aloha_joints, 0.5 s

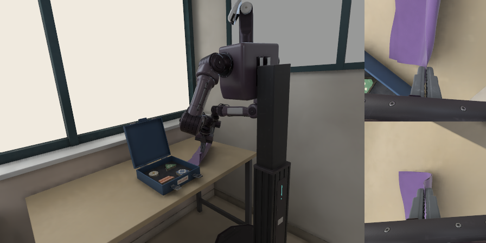R joints 6 -7 -3 83 9 -76 45, 524 -151 111, 21 9 -97, -76 -61 -22, 3. L joints -11 36 -41 116 -28 -75 27, 299 132 112, 21 5 -98, -76 -62 -20, 2. Torso joints 938. Base. Camera -679 909 612, 82 -53 -23, -56 -83 -7
[-0.190, 0.631, -0.708, 2.021, -0.488, -1.310, 0.468, 0.02, 0.100, -0.131, -0.046, 1.442, 0.161, -1.328, 0.787, 0.02, 0.938, 0.000, 0.000, 0.000]

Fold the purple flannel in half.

[0.142, 0.610, -1.359, 1.796, -0.102, -1.313, 0.578, 0.00, -0.035, -0.169, 0.193, 1.415, -0.081, -1.170, 0.760, 0.04, 0.938, 0.000, 0.000, 0.000]
